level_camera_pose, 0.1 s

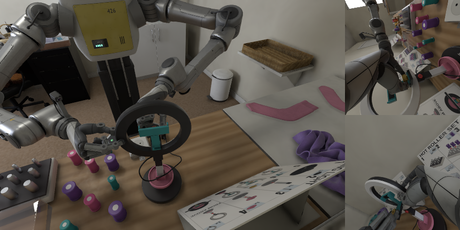R -151 341 303, 98 9 18, 18 1 -98, 3, tips 17 41 132, 18 72 134, 7 49 68, -11 47 60. L -70 385 357, 22 43 -88, 97 0 24, 12, tips 15 -29 134, 17 -67 135, 6 -47 80, -11 -43 71. Base. Camera 1405, -2 66 75, 100 3 0
R462585326598509518518501402003t500500500i500500500m500500500r500500500 L483596339522543412597500524012t500500500i500500500m500500500r500500500 B500500500

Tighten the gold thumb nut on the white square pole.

R462585326598509518518500402000t496539476i509444464m500499501 L483596339522543412597500524000t507448472i510547469m500500497r500500497
